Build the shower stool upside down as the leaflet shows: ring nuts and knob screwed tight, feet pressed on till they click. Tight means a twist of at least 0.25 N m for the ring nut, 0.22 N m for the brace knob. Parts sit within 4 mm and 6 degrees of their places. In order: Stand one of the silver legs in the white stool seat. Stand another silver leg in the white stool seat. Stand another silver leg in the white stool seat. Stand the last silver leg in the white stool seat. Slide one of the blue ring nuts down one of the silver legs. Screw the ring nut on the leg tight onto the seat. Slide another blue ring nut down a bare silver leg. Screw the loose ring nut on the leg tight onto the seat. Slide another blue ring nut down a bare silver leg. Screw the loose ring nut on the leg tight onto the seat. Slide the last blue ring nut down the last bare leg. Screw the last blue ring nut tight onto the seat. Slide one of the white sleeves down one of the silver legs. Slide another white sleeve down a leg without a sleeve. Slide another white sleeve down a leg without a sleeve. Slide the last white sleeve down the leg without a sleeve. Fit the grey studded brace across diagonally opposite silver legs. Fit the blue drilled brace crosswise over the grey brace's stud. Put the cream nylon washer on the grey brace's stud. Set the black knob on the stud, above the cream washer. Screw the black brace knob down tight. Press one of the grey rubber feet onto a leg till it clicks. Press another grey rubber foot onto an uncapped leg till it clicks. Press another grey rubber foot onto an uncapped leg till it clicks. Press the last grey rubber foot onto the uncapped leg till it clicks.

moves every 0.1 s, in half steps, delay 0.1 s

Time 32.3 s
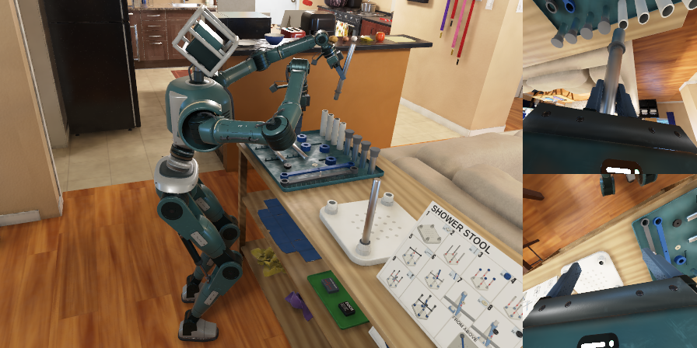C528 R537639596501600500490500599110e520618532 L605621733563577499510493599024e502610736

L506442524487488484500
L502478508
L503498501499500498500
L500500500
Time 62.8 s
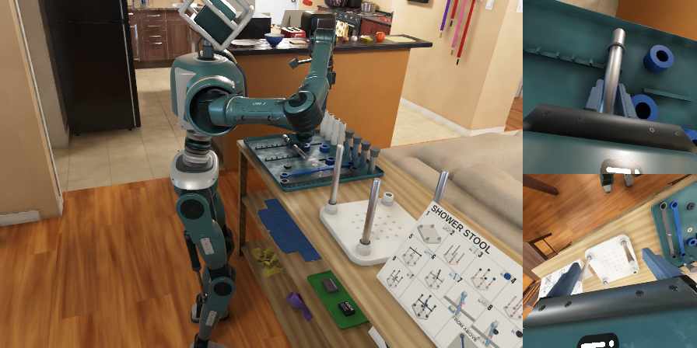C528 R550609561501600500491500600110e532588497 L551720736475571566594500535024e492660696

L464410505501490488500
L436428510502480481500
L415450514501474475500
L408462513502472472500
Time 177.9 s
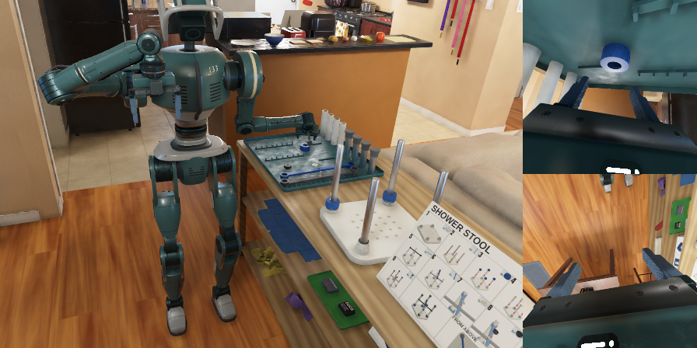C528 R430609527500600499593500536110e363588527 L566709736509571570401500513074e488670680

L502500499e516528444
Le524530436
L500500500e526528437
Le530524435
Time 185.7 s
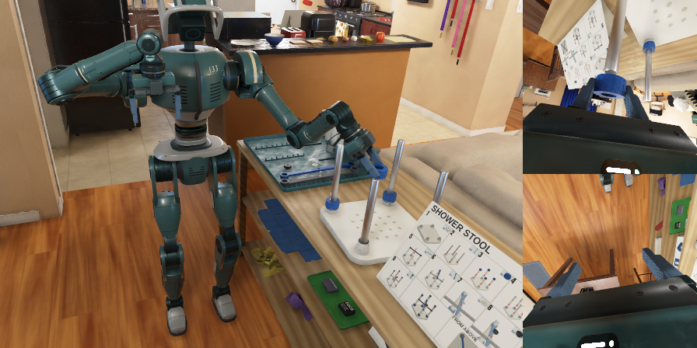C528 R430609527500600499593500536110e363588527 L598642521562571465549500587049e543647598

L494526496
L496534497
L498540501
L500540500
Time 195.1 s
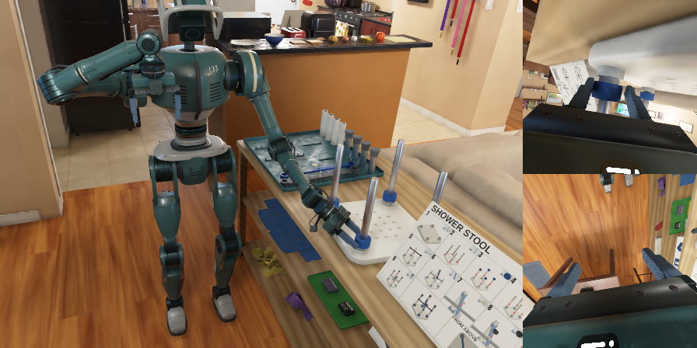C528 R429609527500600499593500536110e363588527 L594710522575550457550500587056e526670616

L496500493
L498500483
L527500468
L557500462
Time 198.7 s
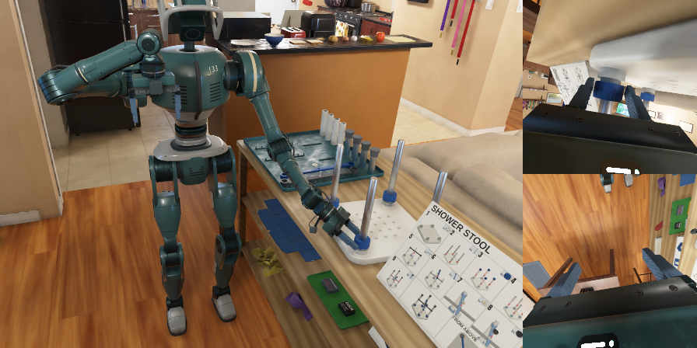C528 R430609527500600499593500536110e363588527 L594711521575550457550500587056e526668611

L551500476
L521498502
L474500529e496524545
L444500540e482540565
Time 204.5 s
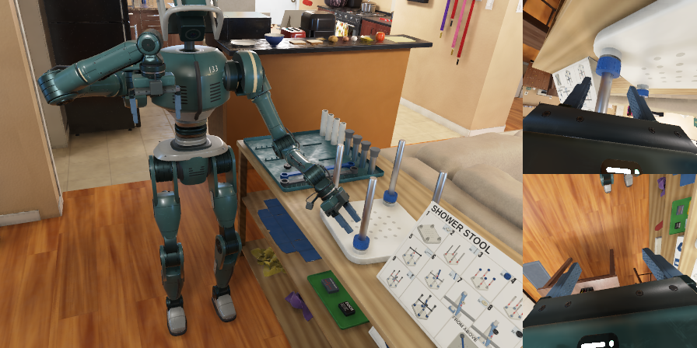C528 R430609527500600499593500536110e363588527 L588692527564567462550500586066e532668619

L503382501e523478479
L502382499e524474472
L502382499
L502384499
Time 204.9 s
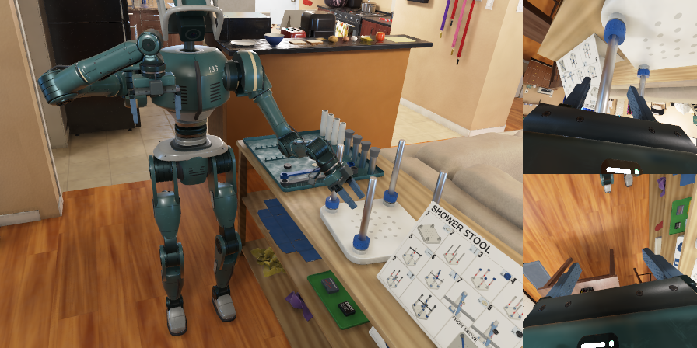C528 R430609527500600499593500536110e363588527 L588670527564567462550500586066e536665616

L500384500
L500384500
L500386500
L503384501500498500500
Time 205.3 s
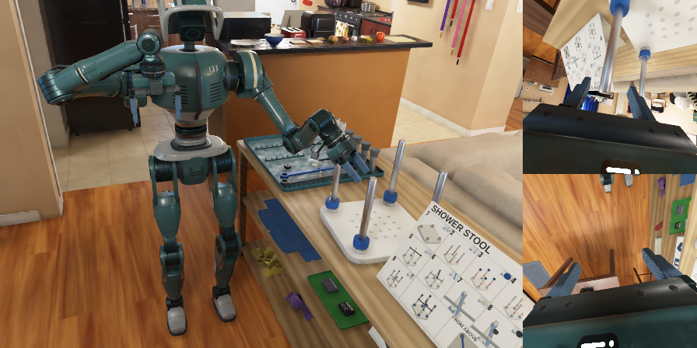C528 R430609527500600499593500536110e363588527 L588647527564567462550500586066e540657608

L502392499
L500432500
L500474500
hold
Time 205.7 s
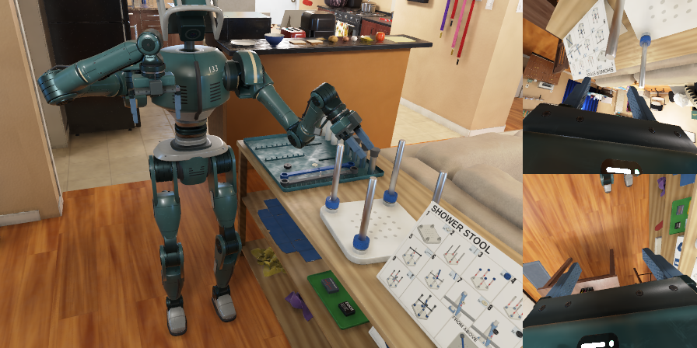C528 R430609527500600499593500536110e363588527 L588629527564567463550500587066e544647599

hold
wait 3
L499502498
hold
hold
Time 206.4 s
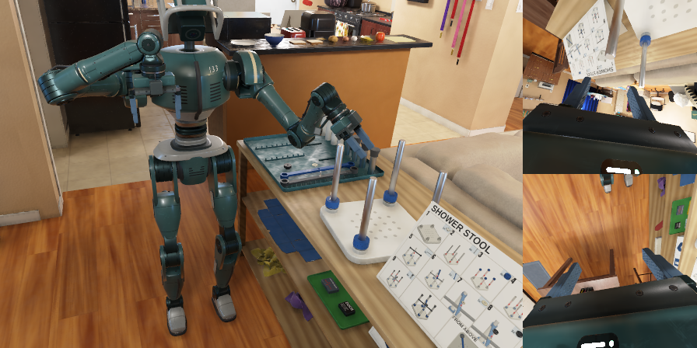C528 R430609527500600499593500536110e363588527 L588629527564567463550500587066e544647599

hold
B500500505
B500501518
B500502536
B500502552
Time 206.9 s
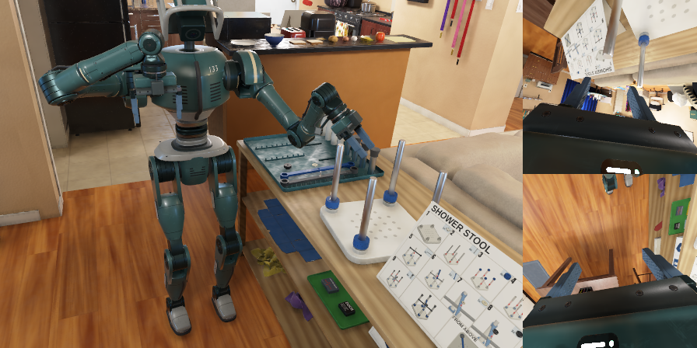C528 R431609527500600499592500538110e365588526 L590629530565567464548500588066e544647601

B499502562
B499502562
B499503554
B500502539
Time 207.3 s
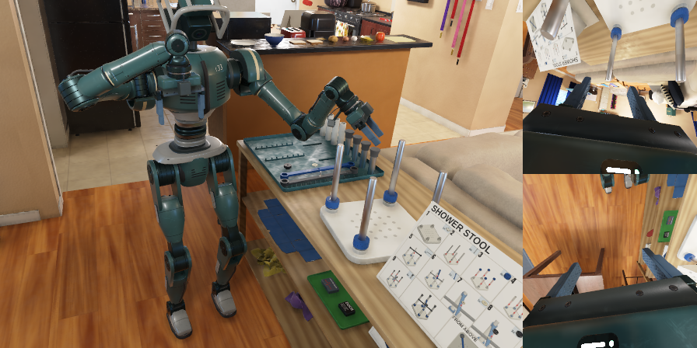C528 R450609528500600499585500553110e384588516 L605629557570567475533500594066e549647619

B500501519
hold
hold
hold
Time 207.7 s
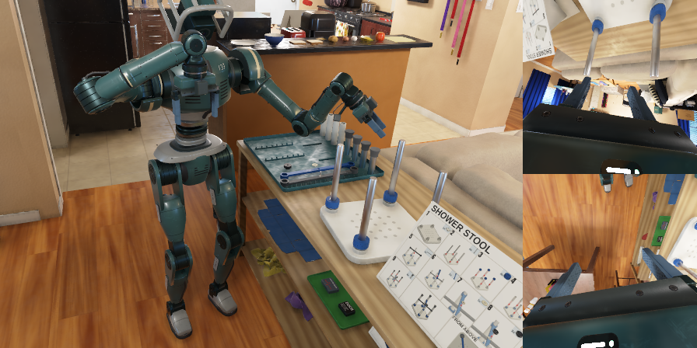C528 R457609530500600499581500559110e393588513 L611629569572567480526500596066e550647628

hold
L516524539500496500483
L528548578500492500500
L535560599501490502500
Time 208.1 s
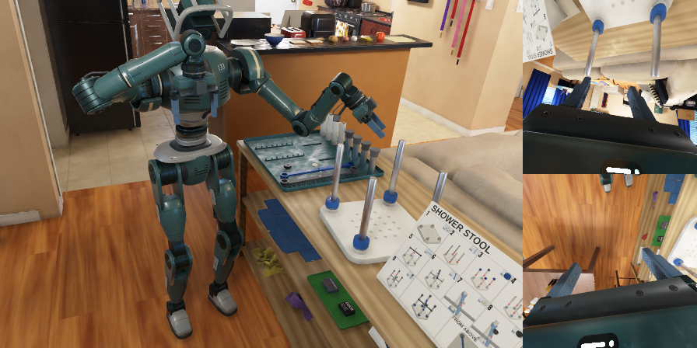C528 R457609529500600499581500559110e393588513 L612632574572567481525500597058e549651634

L536560601501488502500
L536558596500488500500
L536558596500490500500
L535560599501490502500
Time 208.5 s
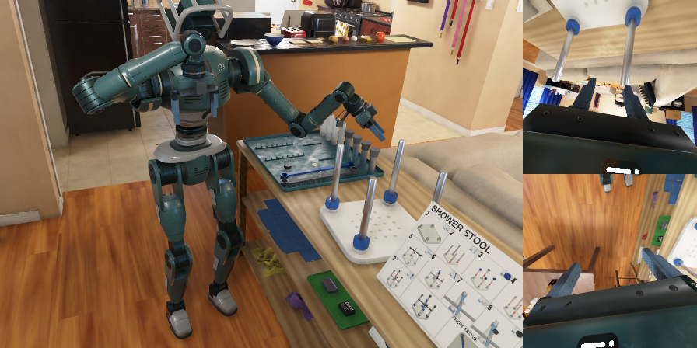C528 R457609530500600499581500559110e393588513 L620644594573567487517500599049e547658650

L533558600501488502500
L527556601501488502500
L521552602500488500500
L513548608500488500500
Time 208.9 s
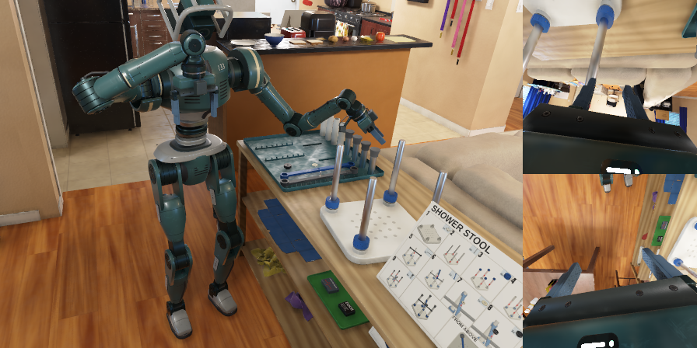C528 R457609530500600499581500559110e393588513 L626655613573568492510500599049e543662661

L503544611501488502500
L495538613501488502500
L486534613499488503500
L478528615500488500500
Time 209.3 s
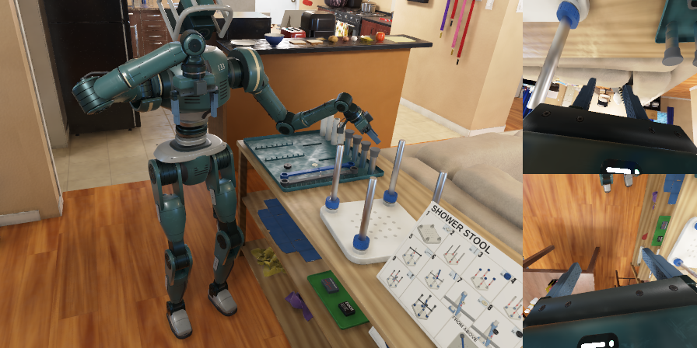C528 R457609530500600499581500559110e393588513 L627664635573568498502500600049e535665674

L472524613500490500500
L470522612501490502500
L469520610501488502500
L469522610501488502500e440502544
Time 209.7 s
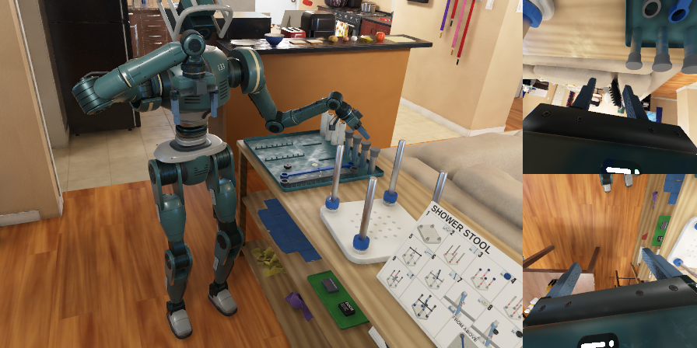C528 R457609530500600499581500559110e393588513 L621669659572569503495501600049e522668685

L468522613501488502500
L468520613500490500500
L468522613500488500500
L469520610501488502500
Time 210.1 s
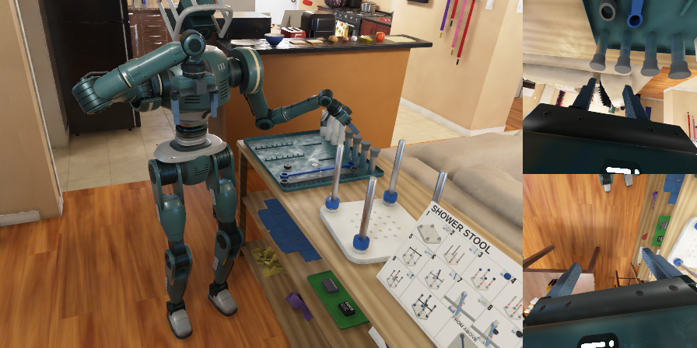C528 R457609530500600499581500559110e393588513 L614674686571569509486501599049e507669695

L468522613501488502500
L468522613501490502500
L468522613501490502500
L467520611500488500500
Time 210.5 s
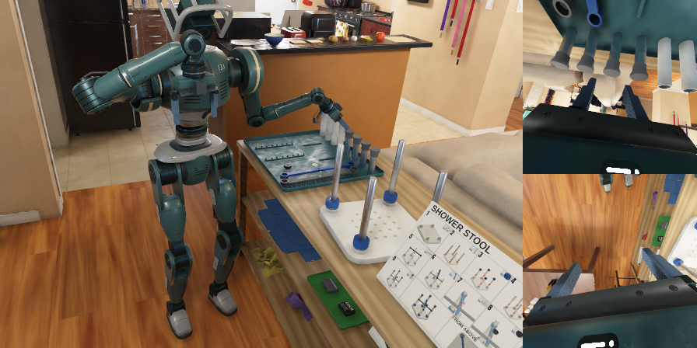C528 R457609530500600499581500559110e393588513 L607679709570570515478500598049e498667700

L466522614500488500500
L468520613501488502500
L470520612501490502500
L468520613500490500500
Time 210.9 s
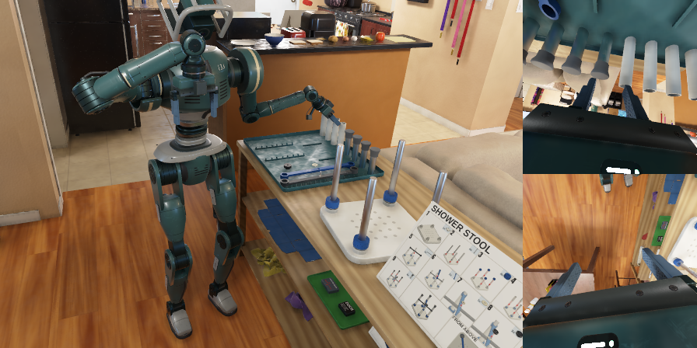C528 R457609530500600499581500559110e393588513 L601682729568571520471500596049e493664704

L469520606500490500500
L480512566500492500500
L492504524
hold
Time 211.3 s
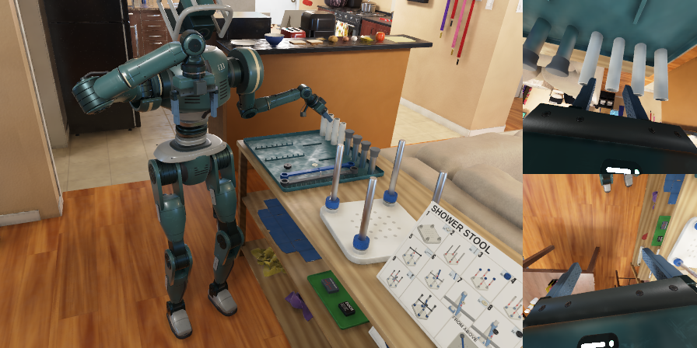C528 R457609530500600499581500559110e393588513 L595686750566571524465501594049e490661708

hold
L524524512501500502500
L549550526
L561560532
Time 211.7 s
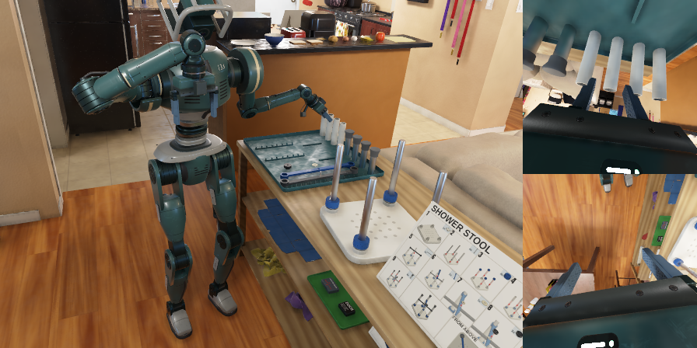C528 R457609530500600499581500559110e393588513 L596688751566571525465500594049e492661708

L555556528
L539538518
L525524510
L513512504
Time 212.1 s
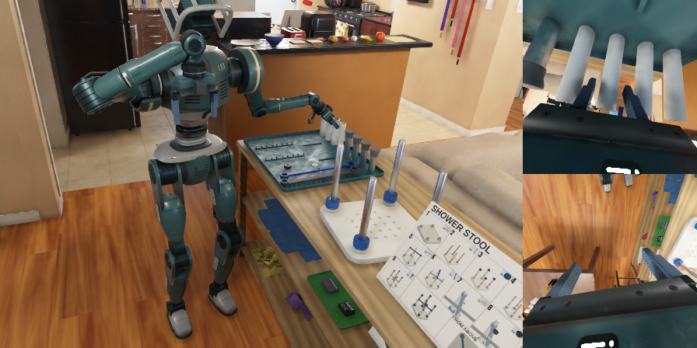C528 R457609530500600499581500559110e393588513 L607699756566571524465500594049e504659708

hold
hold
L500500500502500499460
L498500501502500499460
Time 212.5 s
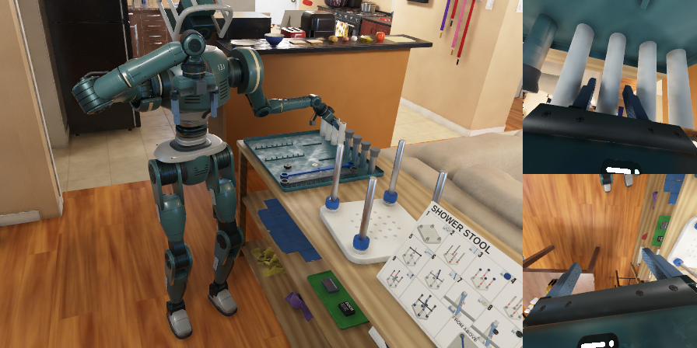C528 R457609530500600499581500559110e393588513 L609700757566571525465500594049e506659708

L500500500500500500460
L500500500500500500464
L500500500
hold
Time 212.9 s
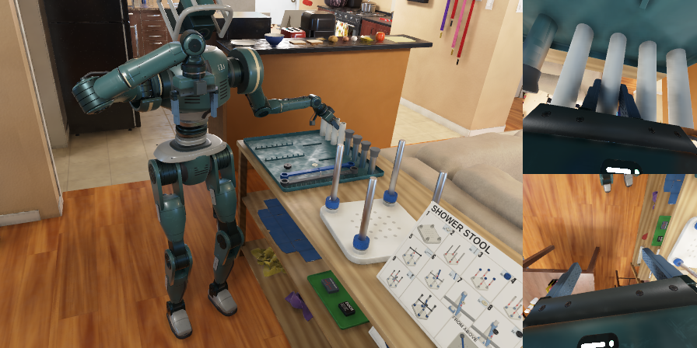C528 R457609530500600499581500559110e393588513 L609700757566571525465499594032e506659708

L500492500
L500454500
L500408500
L502382499500502500500
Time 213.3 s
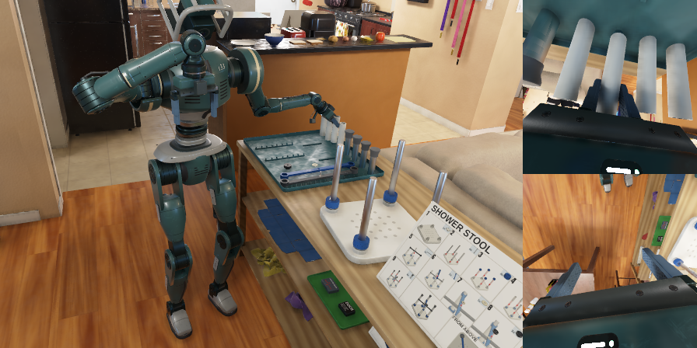C528 R457609530500600499581500559110e393588513 L608691757566571525465499594032e505657710

L501382497501504502500
L503382492500508500500
L502390481498512501500
L500408453500514500500
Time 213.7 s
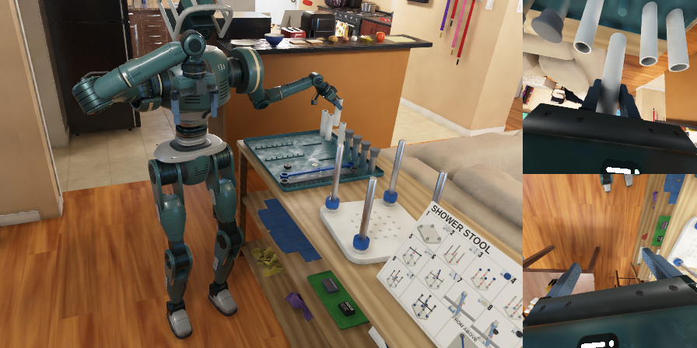C528 R457609530500600499581500559110e393588513 L609670756567571523469499595032e505652715

L499432420500514500500
L496460396500514500500
L495482386500516500500
L495496381498514501500
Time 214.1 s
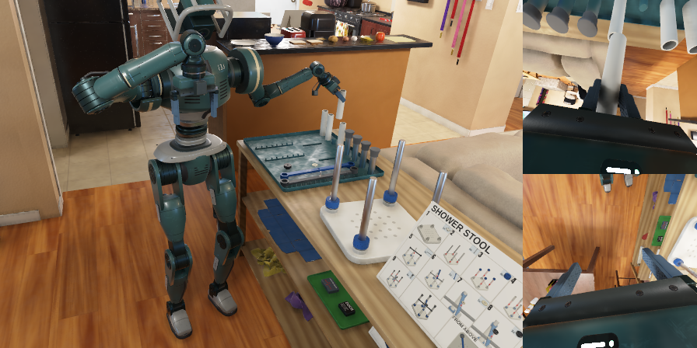C528 R457609530500600499581500559110e393588513 L608657736569571515480499598032e504650716

L496500378498514501500
L495502377498514501500
L494502379500512500500
L496502378500512500500
